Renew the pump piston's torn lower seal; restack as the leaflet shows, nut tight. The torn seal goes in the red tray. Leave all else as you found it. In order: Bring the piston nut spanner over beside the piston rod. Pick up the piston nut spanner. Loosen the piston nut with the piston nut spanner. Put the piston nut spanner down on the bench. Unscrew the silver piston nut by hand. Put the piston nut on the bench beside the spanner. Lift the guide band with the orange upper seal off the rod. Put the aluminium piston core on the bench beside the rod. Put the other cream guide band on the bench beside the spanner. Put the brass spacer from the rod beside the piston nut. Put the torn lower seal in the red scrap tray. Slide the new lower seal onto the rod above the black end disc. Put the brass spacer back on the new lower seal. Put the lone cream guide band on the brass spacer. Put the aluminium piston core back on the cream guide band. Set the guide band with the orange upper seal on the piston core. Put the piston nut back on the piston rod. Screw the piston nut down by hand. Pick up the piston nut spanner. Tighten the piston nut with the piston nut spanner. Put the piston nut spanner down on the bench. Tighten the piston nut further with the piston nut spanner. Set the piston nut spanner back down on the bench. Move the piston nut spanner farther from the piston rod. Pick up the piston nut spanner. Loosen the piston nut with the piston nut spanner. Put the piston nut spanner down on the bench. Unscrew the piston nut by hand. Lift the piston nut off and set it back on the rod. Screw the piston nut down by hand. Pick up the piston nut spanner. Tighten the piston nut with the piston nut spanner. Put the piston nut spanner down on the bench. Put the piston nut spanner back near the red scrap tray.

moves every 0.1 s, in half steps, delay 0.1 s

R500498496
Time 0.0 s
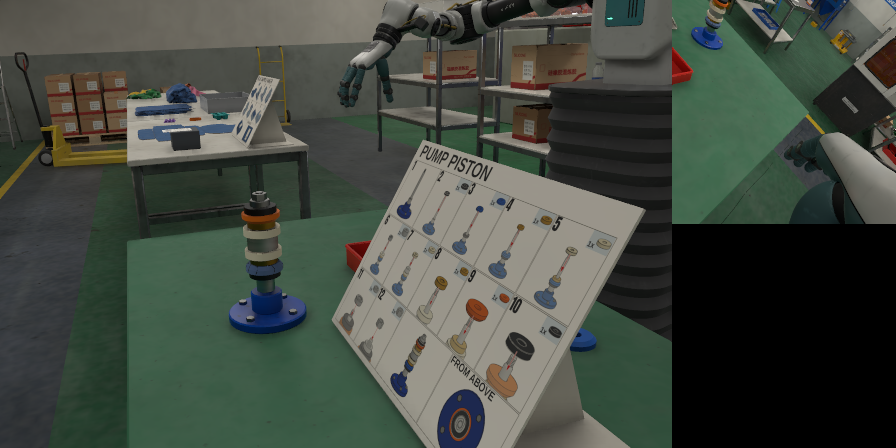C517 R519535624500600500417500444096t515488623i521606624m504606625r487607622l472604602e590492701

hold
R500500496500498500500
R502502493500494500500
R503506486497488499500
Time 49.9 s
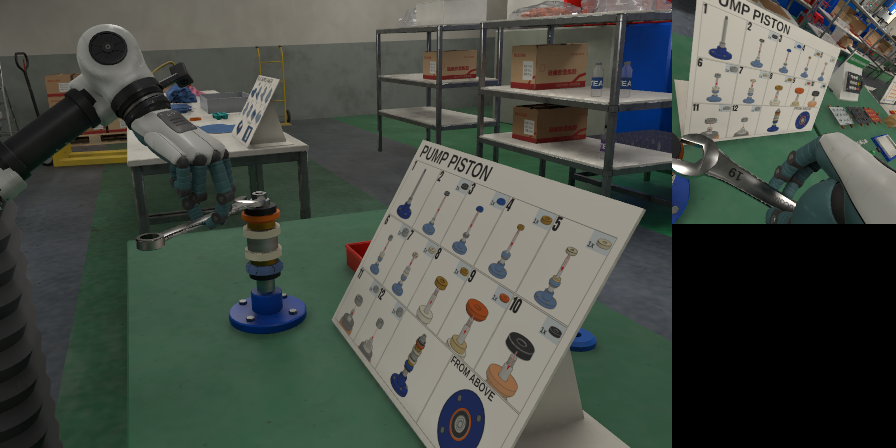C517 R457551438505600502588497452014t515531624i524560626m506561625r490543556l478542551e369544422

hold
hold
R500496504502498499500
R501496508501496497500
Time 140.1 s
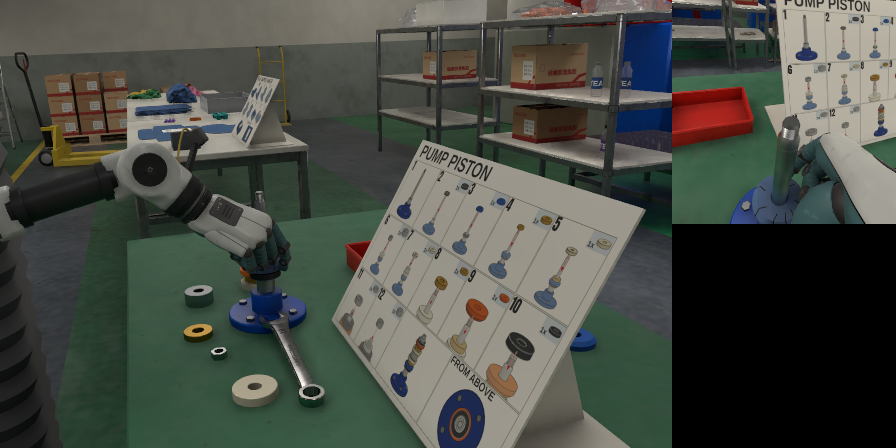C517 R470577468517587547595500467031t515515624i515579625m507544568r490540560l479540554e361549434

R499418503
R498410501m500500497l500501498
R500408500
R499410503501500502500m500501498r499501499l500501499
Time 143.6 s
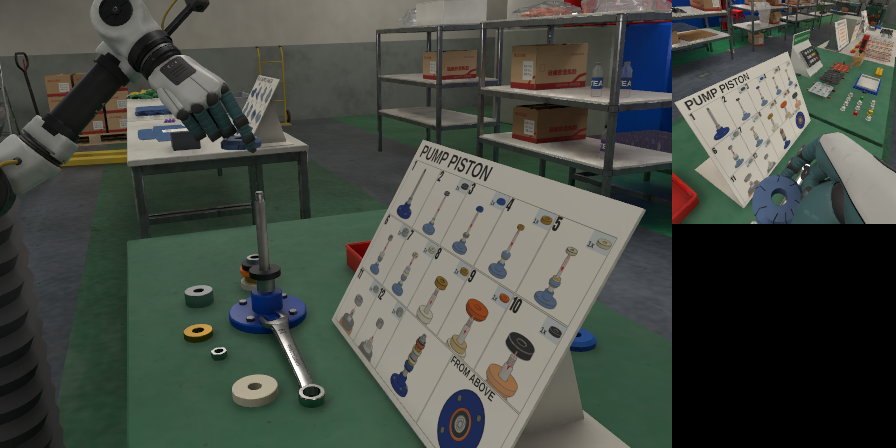C517 R464532465542587527553500415031t515515624i515579625m507545563r490543556l478542551e373544457

B501563497
B501566496
B500568496
B500569496
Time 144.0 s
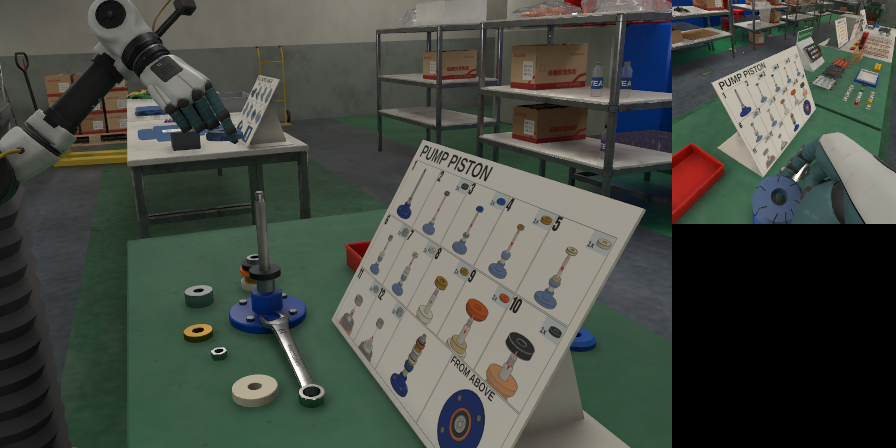C517 R455532488543587526552500415031t515515624i515579625m507545563r490543556l478542551e364544479

B500570497
B500567497
B500563497
B500559497
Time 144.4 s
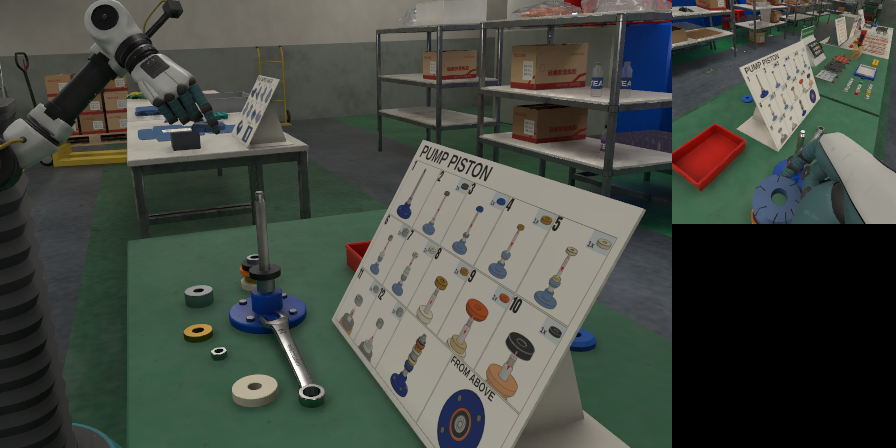C517 R443532513543587526552500414031t515515624i515579625m507545563r490543556l478542551e353544504

B500553497
B500545498
B501537498
B501528499
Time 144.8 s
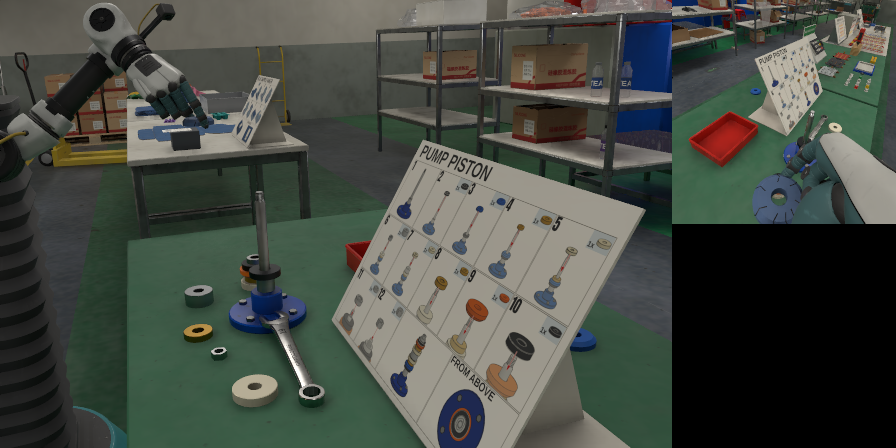C517 R436532531543587525551500414031t515515624i515579625m507545563r490543556l478542551e344544523

B500520499
B500510500
B502506497
B507509490
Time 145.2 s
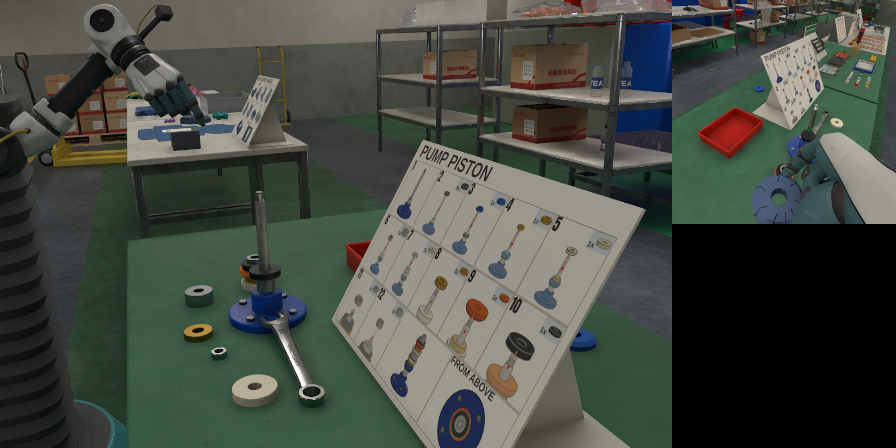C517 R433532538543587525551500414031t515515624i515579625m507545563r490543556l478542551e341544532

B515519480
B523529471
B530538462
B535545455
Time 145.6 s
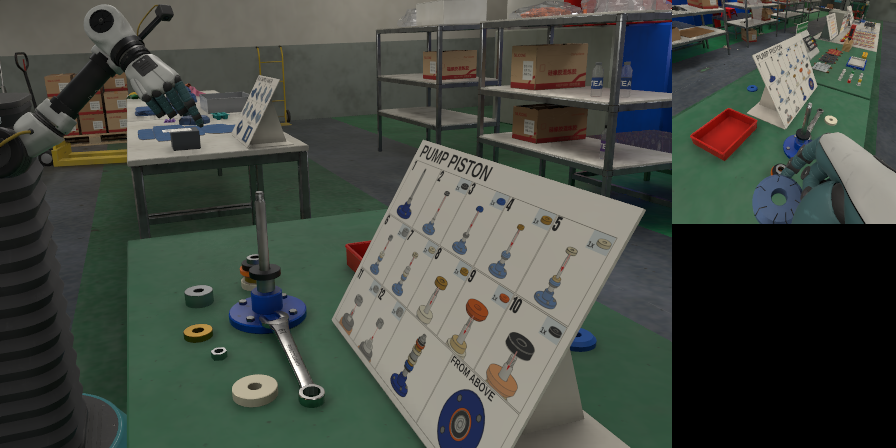C517 R433532537545586523545501411031t515515624i515579625m507545563r490543556l478542551e341544539

B539550451
B543553446
B544554444
B545554444
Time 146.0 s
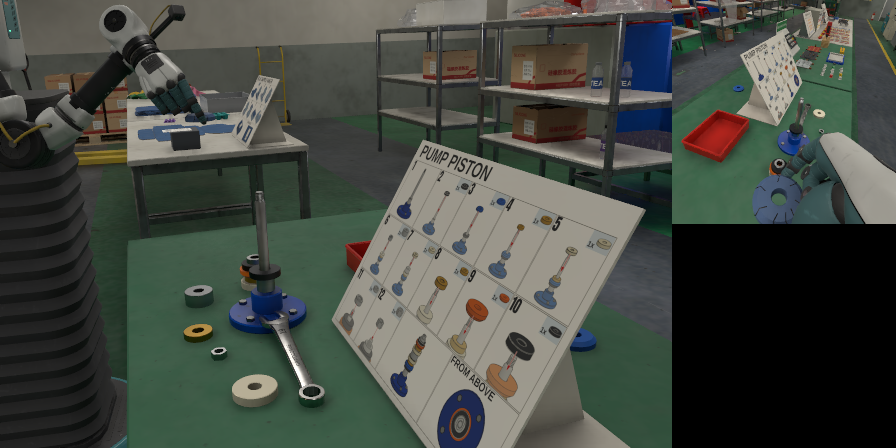C517 R434531543548586516532500405031t515515624i515579625m507545563r490543556l478542551e343544555

B543553446
B540549450
B535544455
B530538461
